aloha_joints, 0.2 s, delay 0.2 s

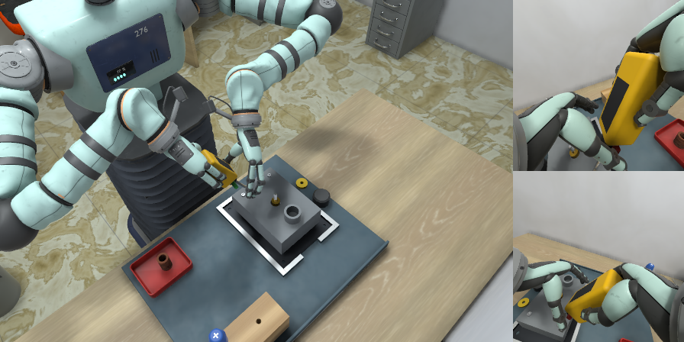R joints 65 45 -49 134 79 -110 144, 425 -30 263, 2 50 -87, 98 -16 -7, 36, tips 13 14 104, 17 63 105, 3 63 105. L joints 73 53 -72 127 56 -69 131, 443 7 211, -3 -57 -82, -100 3 2, 81, tips 13 11 103, 18 -89 104, 4 -89 105. Torso joints 252. Base. Camera 864 -262 877, -49 37 -79, 66 75 -5
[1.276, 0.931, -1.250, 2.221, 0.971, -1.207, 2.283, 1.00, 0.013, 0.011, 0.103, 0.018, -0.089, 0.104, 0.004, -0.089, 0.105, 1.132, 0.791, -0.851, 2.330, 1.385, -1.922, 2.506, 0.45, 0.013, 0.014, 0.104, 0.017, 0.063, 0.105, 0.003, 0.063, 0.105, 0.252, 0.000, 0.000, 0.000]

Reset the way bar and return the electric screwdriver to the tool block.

[1.314, 1.058, -1.204, 2.329, 1.079, -1.206, 2.267, 1.00, 0.013, 0.011, 0.103, 0.018, -0.089, 0.105, 0.004, -0.089, 0.105, 1.132, 0.793, -0.848, 2.329, 1.390, -1.918, 2.501, 0.25, 0.016, 0.045, 0.094, 0.017, 0.040, 0.098, 0.004, 0.053, 0.102, 0.252, 0.000, 0.000, 0.000]
